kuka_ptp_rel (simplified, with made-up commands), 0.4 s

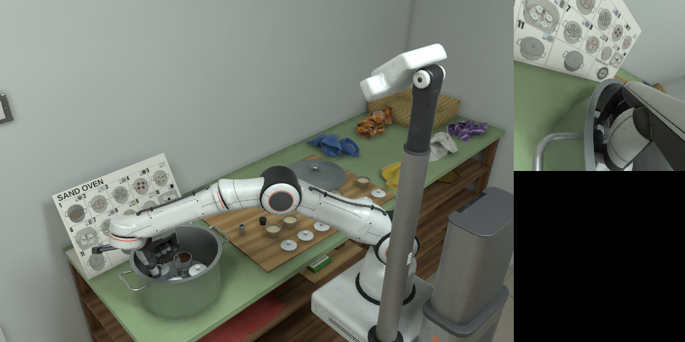R joints -54 54 56 -70 104 66, 566 456 92, -12 -18 -98, 76 -65 2, 3, tips 24 48 155, 26 81 157, 9 62 95, -14 59 85, -31 57 77. Torso joints 470. Base. Camera -504 925 1110, 67 -54 -51, -64 -77 -2

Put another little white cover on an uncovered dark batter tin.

GRIP(9.8)
SET_thumb({thumb_x -0.3, thumb_y -4.3, thumb_z 0.3})
SET_index({index_x -1.3, index_y 6.6, index_z -0.5})
SET_middle({middle_x 0.0, middle_y -1.3, middle_z 4.5})
SET_ring({ring_x 0.2, ring_y -0.3, ring_z 4.0})
SET_little({little_x 0.2, little_y -1.6, little_z 2.9})
